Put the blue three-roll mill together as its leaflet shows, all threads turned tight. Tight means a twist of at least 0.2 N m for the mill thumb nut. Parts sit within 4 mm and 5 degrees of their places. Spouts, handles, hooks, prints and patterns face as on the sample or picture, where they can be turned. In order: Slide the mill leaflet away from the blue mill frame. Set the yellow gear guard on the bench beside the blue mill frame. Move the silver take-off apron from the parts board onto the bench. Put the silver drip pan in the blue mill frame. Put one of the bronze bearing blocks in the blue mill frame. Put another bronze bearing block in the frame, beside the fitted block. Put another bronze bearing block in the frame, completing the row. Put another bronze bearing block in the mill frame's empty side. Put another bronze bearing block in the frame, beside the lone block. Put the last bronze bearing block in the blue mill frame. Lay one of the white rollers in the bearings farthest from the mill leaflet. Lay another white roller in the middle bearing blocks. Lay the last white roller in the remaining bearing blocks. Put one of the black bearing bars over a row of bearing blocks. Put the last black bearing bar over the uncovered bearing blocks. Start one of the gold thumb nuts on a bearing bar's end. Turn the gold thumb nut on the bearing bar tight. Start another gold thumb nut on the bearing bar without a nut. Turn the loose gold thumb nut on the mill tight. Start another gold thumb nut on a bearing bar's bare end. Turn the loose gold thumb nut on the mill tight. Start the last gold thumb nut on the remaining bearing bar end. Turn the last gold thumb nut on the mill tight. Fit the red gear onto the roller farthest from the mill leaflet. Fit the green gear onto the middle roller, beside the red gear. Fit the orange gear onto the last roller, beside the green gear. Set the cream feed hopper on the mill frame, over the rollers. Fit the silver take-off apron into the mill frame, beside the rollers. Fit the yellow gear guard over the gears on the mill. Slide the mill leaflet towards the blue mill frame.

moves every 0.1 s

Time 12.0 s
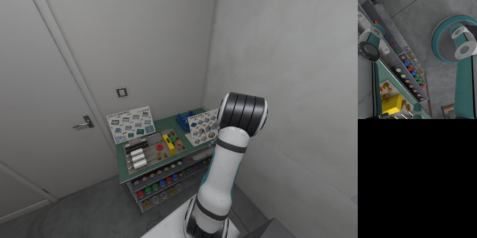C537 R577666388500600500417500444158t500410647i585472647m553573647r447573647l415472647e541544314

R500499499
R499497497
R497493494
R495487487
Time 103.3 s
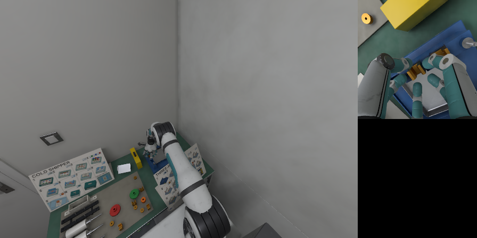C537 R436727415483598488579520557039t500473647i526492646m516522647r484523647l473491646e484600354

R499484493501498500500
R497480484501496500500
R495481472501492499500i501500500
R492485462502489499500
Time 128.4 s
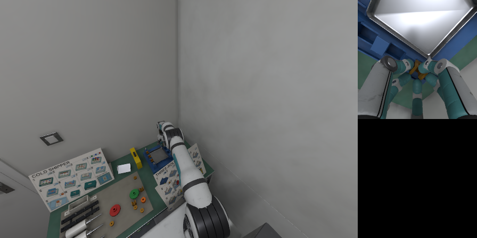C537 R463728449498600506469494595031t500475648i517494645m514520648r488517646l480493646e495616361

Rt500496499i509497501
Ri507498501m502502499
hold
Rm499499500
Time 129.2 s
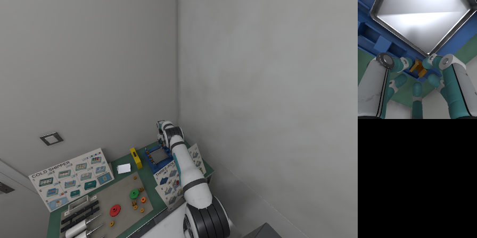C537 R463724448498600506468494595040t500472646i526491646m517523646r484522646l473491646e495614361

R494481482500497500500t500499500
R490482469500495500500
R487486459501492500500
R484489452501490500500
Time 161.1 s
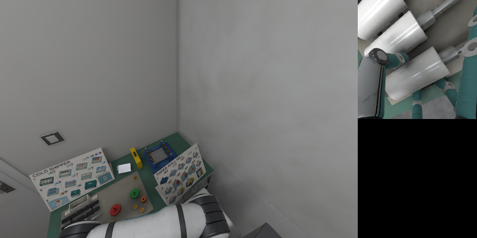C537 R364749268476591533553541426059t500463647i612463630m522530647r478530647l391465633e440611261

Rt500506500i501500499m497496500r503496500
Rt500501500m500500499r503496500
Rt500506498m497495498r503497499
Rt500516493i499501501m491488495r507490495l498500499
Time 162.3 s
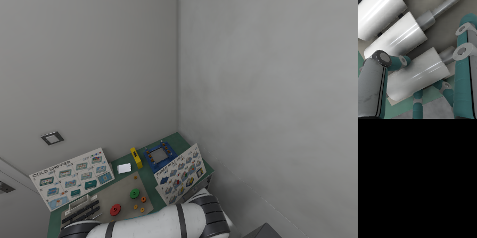C537 R365749268477591533553541426049t500468646i598468641m518528646r482527646l402468641e441610261

R501481499
R502478499
R501480499
R501486499m491481491r510479489
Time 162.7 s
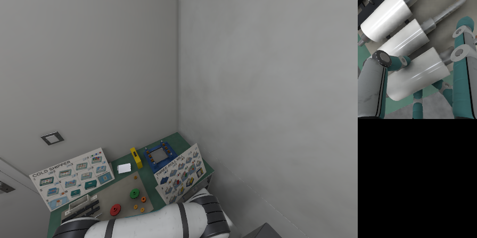C537 R365742268476591533553541426049t500468646i595469643m518528646r482527646l406469643e442604261

R502493499
hold
Ri504498497m491480491r509478489
hold
B500501500
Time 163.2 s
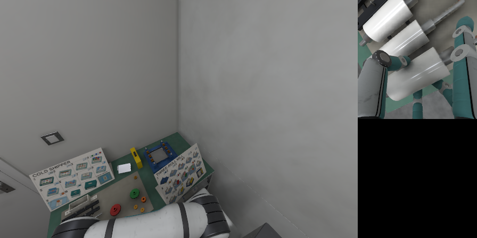C537 R365741268476591533553541426049t500468646i595469643m518528646r481527646l406469643e442603261

B500506500
B500515501
B500526502
B499535502
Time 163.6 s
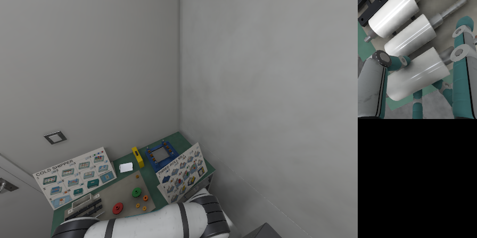C537 R364741267476591533553541426049t500468646i595469643m518528646r481527646l406469643e440604260

Rm492480491r508477489 B499541502
B500545502
B500545502
B499542502
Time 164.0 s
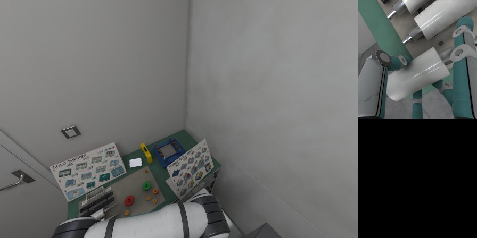C537 R365741268476591533553541426049t500468646i595469643m518527646r481526646l406469643e442603261

B499536502
B500528502
B500519501
B500509500
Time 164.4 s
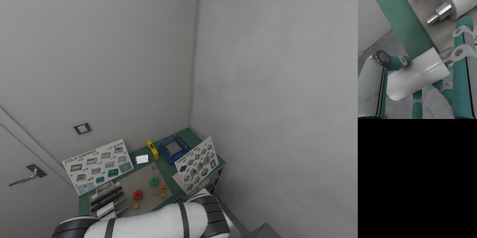C537 R366741268476591533553541426049t500468646i595469643m518527646r481526646l406469643e443602262

hold
hold
R505492504m493479491r507477489 B500500500
R507488509499499499500
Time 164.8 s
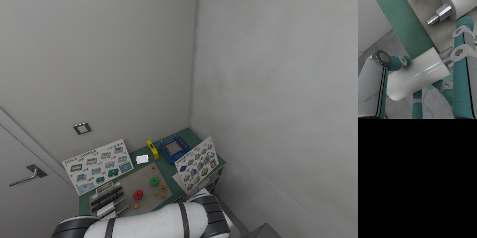C537 R365740269476591533553541426049t500468646i595469643m518527646r481526646l406469643e442602261

R512480519498498498500
R519472528498498498500
R523466535498497499500
R525465537498497499500m494479491
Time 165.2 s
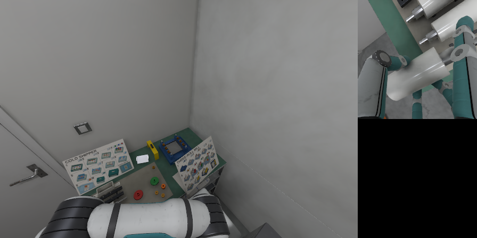C537 R372730280477593529557537426049t500467646i595469643m518527646r481526646l406469643e446588270

R525464537497498499500
R525464537497498500500
R525465537498499501500
R525465537498499502500
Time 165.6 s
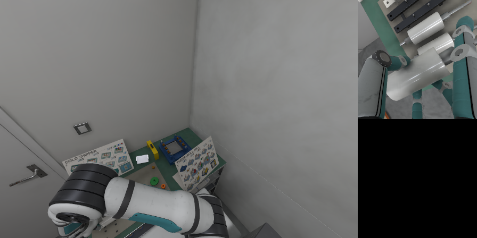C537 R383716297476594524559534427049t500467646i595469643m518527646r481526646l406469643e454571281

R525465537499499503500
R526466538499500503500t500525487m495479491
R527471539499500503500
R527478541499501503500
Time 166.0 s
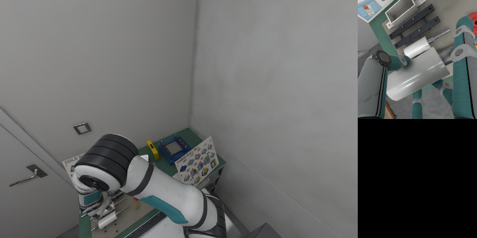C537 R393702314471593522558535426049t500467646i595469643m518527646r481526646l406469643e466558291

R528487543500502502500
R529493544500502502500
R530496545500503502500
R530496545500504502500
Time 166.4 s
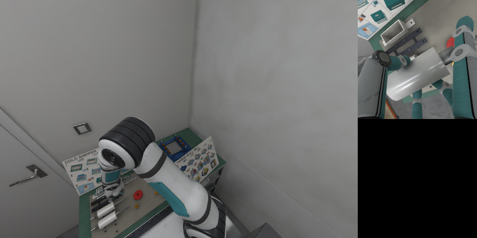C537 R405700334469593522554536424049t500467646i595469643m518527646r481526646l406469643e474554300

R528496541500503503500m496480492r506477490
R525496537501503503500
R521496529
R513496518501502501500
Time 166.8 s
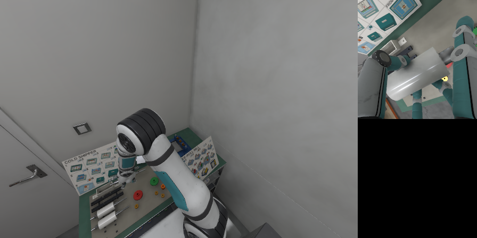C537 R415700351467592523550538422049t500467646i595469643m518527646r481526646l406469643e479554309

R507496509
R505496507
R506496507
R507497507500501501500
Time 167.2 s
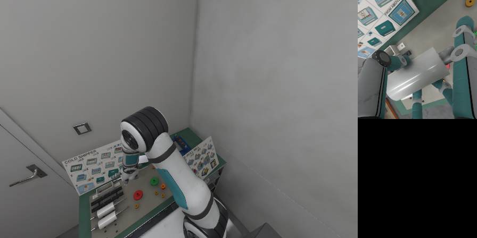C537 R417699355466591524549538422049t500467646i595469643m518527646r481526646l406469643e481554311

R507497507
R507497506
R507497506501500501500
R507497507501501501500
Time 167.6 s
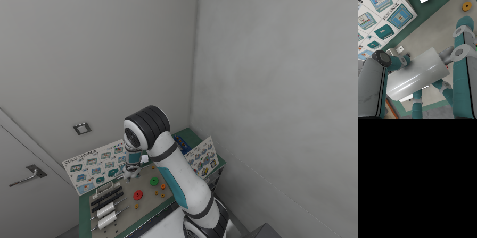C537 R419699358466591524548539421049t500467646i595469643m518527646r481526646l406469643e482554312

R507497507
R506497506501501501500
R511497514502501502500
R522498530503502503500
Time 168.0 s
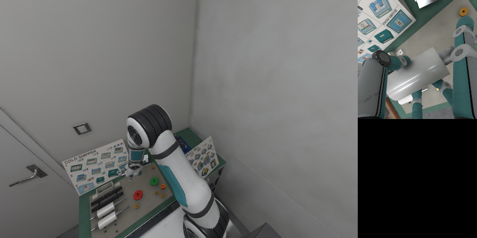C537 R422699363465590525546540421049t500467646i595469643m518527646r481526646l406469643e483554315

R530498542504503504500m497480492r505476489
R532497546505504504500
R531496546505503504500
R530496545505503504500
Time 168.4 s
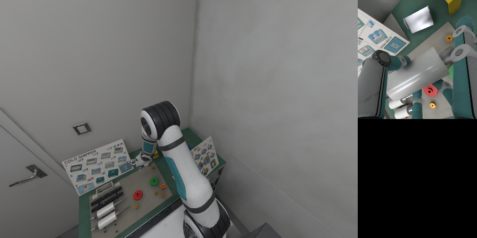C537 R434700383461586532540548422049t500467646i595469643m518527646r481526646l406469643e490556324

R530496545506503504500
R531497545507502504500
R531498545508502503500
R530501545508502503500
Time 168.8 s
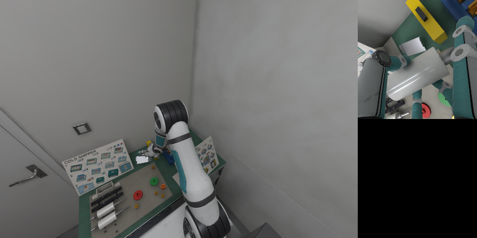C537 R447700404457580542534557425049t500467646i595469643m518527646r481526646l406469643e497560334

R529505544508501503500
R529510543508501502500
R529513542508500501500
R529515542508500501500
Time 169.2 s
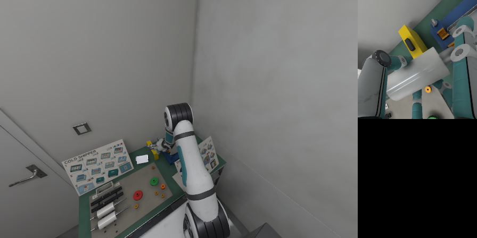C537 R459705424455574551532566432049t500467646i595469643m518527646r481526646l406469643e503569345

R528516542509500501500m498480492
R528516541510500501500
R528517541511500501500
R528517541512500500500
